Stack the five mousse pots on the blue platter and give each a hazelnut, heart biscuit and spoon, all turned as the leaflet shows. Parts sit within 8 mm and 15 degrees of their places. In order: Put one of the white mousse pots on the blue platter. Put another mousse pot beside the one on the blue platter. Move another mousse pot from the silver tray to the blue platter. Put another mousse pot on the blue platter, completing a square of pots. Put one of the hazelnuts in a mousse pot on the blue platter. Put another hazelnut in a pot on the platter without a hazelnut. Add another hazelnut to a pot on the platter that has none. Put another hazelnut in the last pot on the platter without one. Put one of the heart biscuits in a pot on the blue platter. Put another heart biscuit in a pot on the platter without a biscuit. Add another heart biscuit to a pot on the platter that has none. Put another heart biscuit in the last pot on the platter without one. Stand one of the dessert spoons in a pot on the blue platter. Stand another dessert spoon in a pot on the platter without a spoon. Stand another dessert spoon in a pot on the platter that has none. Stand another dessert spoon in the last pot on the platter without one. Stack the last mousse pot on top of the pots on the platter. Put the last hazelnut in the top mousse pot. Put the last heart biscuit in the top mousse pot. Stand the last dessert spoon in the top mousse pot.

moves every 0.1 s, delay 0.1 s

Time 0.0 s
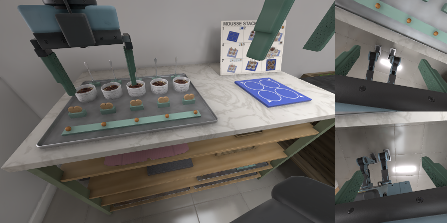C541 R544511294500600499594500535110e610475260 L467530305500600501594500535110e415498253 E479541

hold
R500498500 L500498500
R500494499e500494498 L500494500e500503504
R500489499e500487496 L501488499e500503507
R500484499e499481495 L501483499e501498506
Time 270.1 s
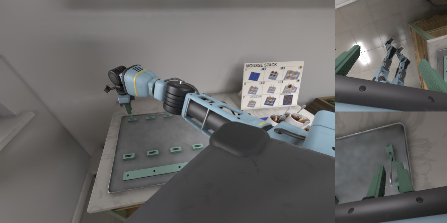C542 R446611374500600500483500599011e510555330 L402551218500600500536500593110e382528151 E461542

hold
hold
hold
R500489500
R502478500
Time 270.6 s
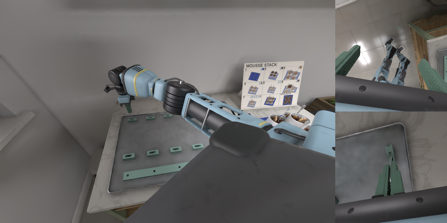C542 R446611374500600500483500599002e511555331 L402551218500600500536500593110e382528151 E461542

R512473498e521488514
R524475495e538492522
R536479493
R544483492
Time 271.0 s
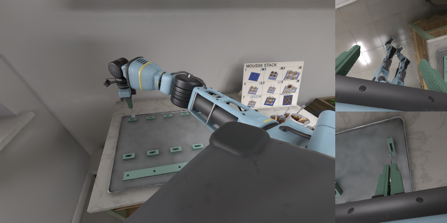C542 R453600372500600501483499599002e526552339 L402552218500600500536500593110e382528151 E461542

R549484491
R551487490
R553489490
R553489490
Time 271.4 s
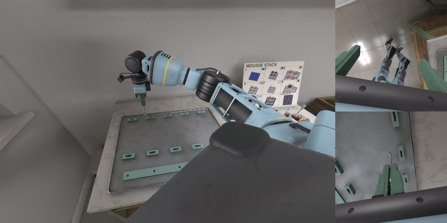C542 R475594368500600501483499599002e550553344 L402551218500600500536500593110e382528151 E461542

R553490491e555496499
R554491492
R554491492
R554492492
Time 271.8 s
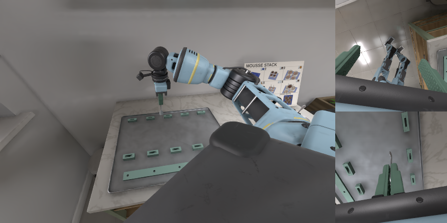C542 R498590365500600501483499599002e574551342 L402552218500600500536500593110e382528151 E461542

R554492492
R555492493
R555492493
R554493494
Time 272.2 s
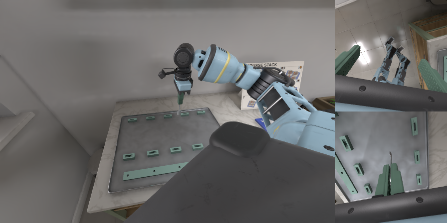C542 R521586361500600500483500599002e595548334 L402552218500600500536500593110e382528151 E461542

R554494494
R554493494
R554493495
R554494495
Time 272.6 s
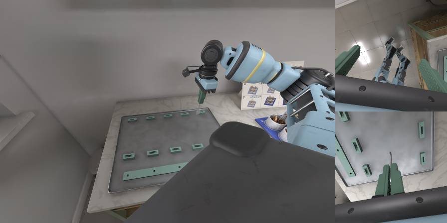C542 R545584359500600500483500599002e614543320 L402552218500600500536500593110e382528151 E461542

R554494496
R554494496e529490462
R554495496e525494463
R554495496
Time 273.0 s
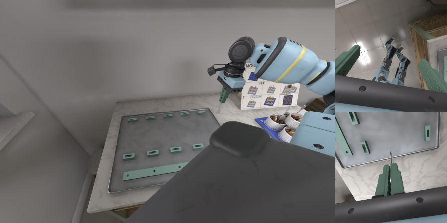C542 R569581357500600499483500599002e627539304 L402551218500600500536500593110e382528151 E461542

R555495497
R555496497500500499500
R554495498
R554496498
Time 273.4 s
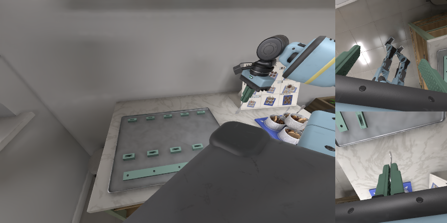C542 R592579356500600499483500599002e633536289 L402552218500600500536500593110e382528151 E461542

R554496498
R555496498e505500481
R555497499e504501485
R554497500e503501488
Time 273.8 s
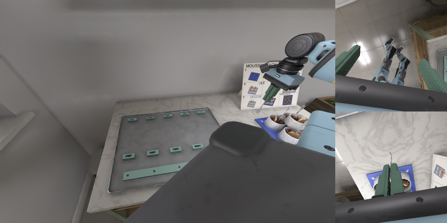C542 R617577355500600499483501599002e636535281 L402552218500600500536500593110e382528151 E461542

R554497500
R554499500
R554499500
R553499501
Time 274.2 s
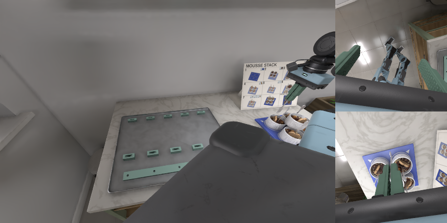C542 R640577355499600499483501599002e636534279 L402552218500600500536500593110e382528151 E461542

R552501502
R551502502
R542506502
R530509502
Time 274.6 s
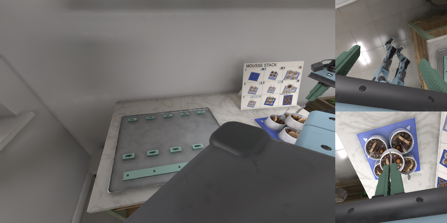C542 R663577356499600499483500599002e634534286 L402552218500600500536500593110e382528151 E461542

R516514502
R505518502
R501519501
R500517501
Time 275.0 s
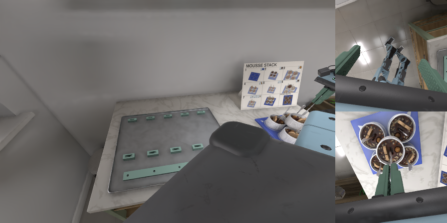C542 R669584356500600500483500599002e634536288 L402552218500600500536500593110e382528151 E461542

R500511500
hold
hold
hold
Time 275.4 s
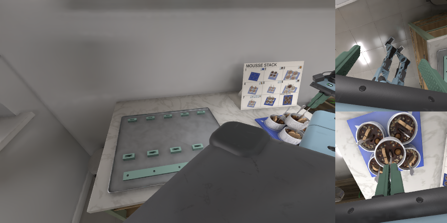C542 R669588356500600500483500599002e634537287 L402552218500600500536500593110e382528151 E461542

R500501501500498500500
R501503501500497500500
R500505501
R500507500
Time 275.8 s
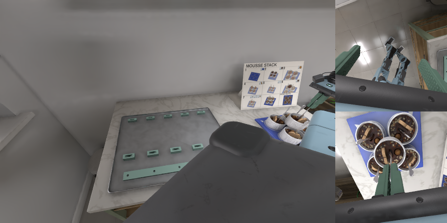C542 R669589357500600500480500598002e634538288 L402552218500600500536500593110e382528151 E461542

R500510500
R500512500
R500510500
R500507500
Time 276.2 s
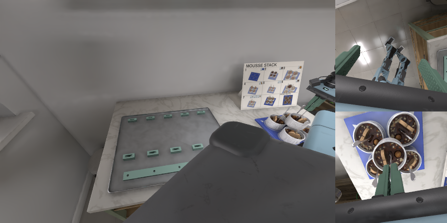C542 R669594357500600500481500598002e634539287 L402552218500600500536500593110e382528151 E461542

R500504500
hold
hold
hold
R500499500500500500510
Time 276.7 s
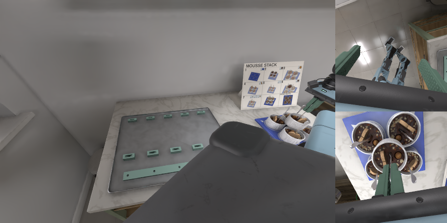C542 R669595357500600500481500598002e634540287 L402552218500600500536500593110e382528151 E461542

R500500500500500500506
hold
R500500500
R500500500500500500534
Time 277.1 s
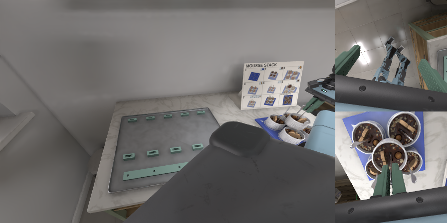C542 R669595357500600500481500598006e634540287 L402552218500600500536500593110e382528151 E461542

hold
hold
hold
hold
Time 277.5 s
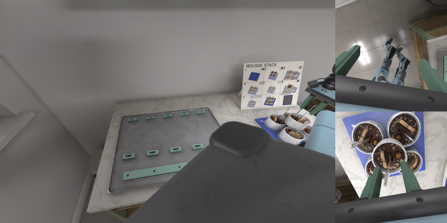C542 R669595357500600500481500598040e634540287 L402552218500600500536500593110e382528151 E461542

hold
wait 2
R500487500
R498475500
R490474498
